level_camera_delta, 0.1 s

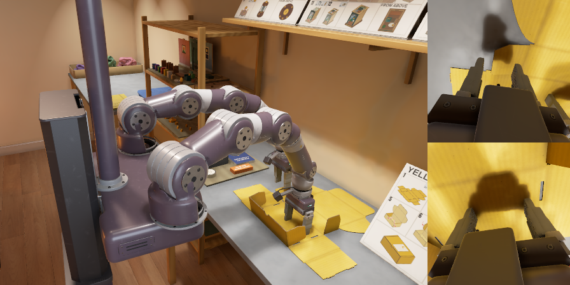R 305 741 982, 1 100 0, 46 0 -89, 83. L 292 702 1205, 8 100 2, 45 -2 -89, 50. Base. Camera 756, 1 40 92, 100 -2 0

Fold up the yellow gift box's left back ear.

R500512497499500499501 L488509528502500501467
